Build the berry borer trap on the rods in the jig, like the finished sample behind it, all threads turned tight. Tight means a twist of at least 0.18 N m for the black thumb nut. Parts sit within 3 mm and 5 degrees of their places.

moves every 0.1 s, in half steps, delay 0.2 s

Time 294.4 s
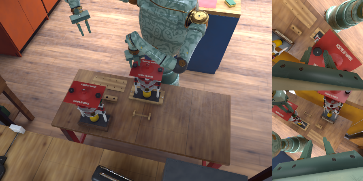C556 R418728509528585454414500449037e414713599 L491763474500600500596500528040e554734449

L502500500500398500500
L500498502500394500500e507466489
L500498502500394500500
L500498500500392500500
L502498500500392500500
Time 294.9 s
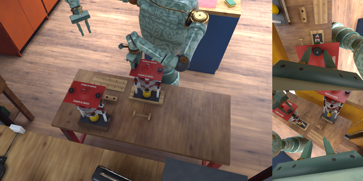C556 R418728509528585454414500449037e414713599 L491763474500600500546500589040e555727446

L502498500500394500500e505466495
L502498500500394500500
L500500500500394500500
L500500502500394500500
L501498502500394500500
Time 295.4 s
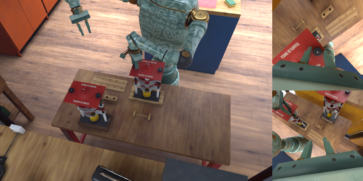C556 R418728509528584454414500449037e414713599 L491763474500600500450500586040e557717445

L502498500500394500500
L502498500500394498500
L500498500502394499500
L500498500500394500500
L502500500500394500500
